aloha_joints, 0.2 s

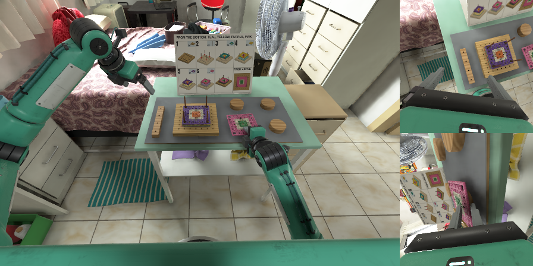R joints 3 16 -15 127 -1 -66 -70, 580 -205 40, 88 8 -47, -47 -4 -88, 22. L joints 67 41 -46 105 67 -98 -155, 647 214 222, 39 -19 -90, -43 -90 1, 108. Torso joints 530. Base. Camera 132 -1 558, 65 -1 -76, -2 -100 0
[1.177, 0.715, -0.806, 1.837, 1.170, -1.712, -2.704, 0.98, 0.052, 0.284, -0.264, 2.224, -0.013, -1.145, -1.229, 0.20, 0.530, 0.000, 0.000, 0.000]

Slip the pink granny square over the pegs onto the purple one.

[1.177, 0.714, -0.807, 1.835, 1.170, -1.711, -2.705, 0.98, 0.053, 0.285, -0.263, 2.223, -0.012, -1.145, -1.230, 0.00, 0.530, 0.000, 0.000, 0.000]
